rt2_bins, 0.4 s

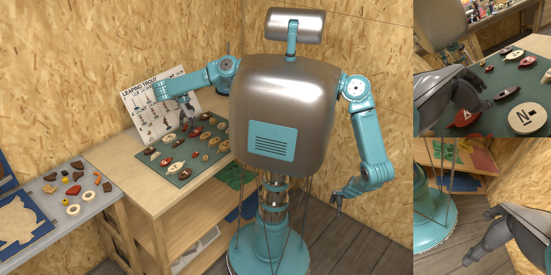R 100 -281 638, -28 3 -96, 91 34 -25, 96, tips 15 -12 123, 21 106 124, 4 106 125. L 87 506 922, -33 12 -94, 35 94 0, 29, tips 15 -25 124, 21 -69 125, 4 -69 125. Base. Camera -1145 -222 1950, 71 35 -61, 41 -91 -5

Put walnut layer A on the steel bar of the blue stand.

0 128 128 128 128 128 128 0 128 128 128 128 128 128 128 128 128 116 131 118 128 130 128 177 128 128 128 128 128 128 128 128 128 128 128 128
